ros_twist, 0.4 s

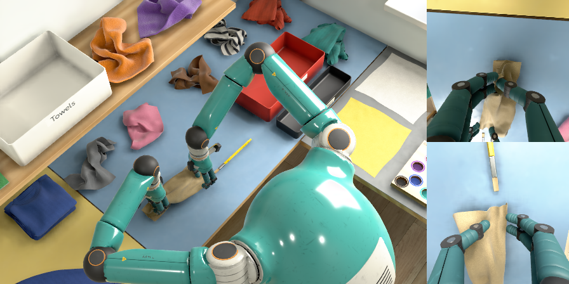R 430 -35 31, -1 0 -100, -99 13 1, 27, tips 0 -22 146, 12 22 147, -12 22 147. L 462 147 60, 1 -1 -100, 100 0 1, 0, tips 0 6 143, 12 -7 145, -12 -8 145. Base. Camera -264 627 1614, 39 -41 -82, -76 -65 -4

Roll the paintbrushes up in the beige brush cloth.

right_twist: {linear: {x: 0.004, y: 0.001, z: -0.020}, angular: {x: -0.01, y: 0.02, z: -0.02}}
right_gripper: {position: 0.027}
right_thumb: {thumb_x: 0.000, thumb_y: 0.000, thumb_z: 0.000}
right_index: {index_x: 0.000, index_y: 0.000, index_z: 0.000}
right_middle: {middle_x: 0.000, middle_y: 0.000, middle_z: 0.000}
left_twist: {linear: {x: 0.000, y: 0.000, z: 0.000}, angular: {x: 0.00, y: 0.00, z: 0.00}}
left_gripper: {position: 0.000}
left_thumb: {thumb_x: 0.000, thumb_y: 0.000, thumb_z: 0.000}
left_index: {index_x: 0.000, index_y: 0.000, index_z: 0.000}
left_middle: {middle_x: 0.000, middle_y: 0.000, middle_z: 0.000}
cmd_vel: {linear: {x: 0.000, y: 0.000}, angular: {z: 0.000}}
